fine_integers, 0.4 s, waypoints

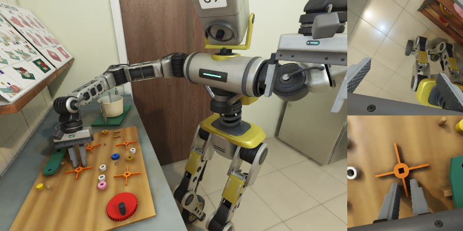R 547 -236 24, 12 23 -97, 90 -44 1, 19. L 195 281 309, 0 0 -100, 0 -100 0, 110. Base. Camera 613 359 441, -59 -67 -44, -74 67 -3
54698,-23597,2428,-25379,-15820,-3360,1851,19494,28094,30917,31412,0,2,11000,0,0,0

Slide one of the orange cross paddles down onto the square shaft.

54714,-23576,2413,-25372,-15821,-3382,0,19488,28089,30918,31413,-1,8,11000,-2,0,0
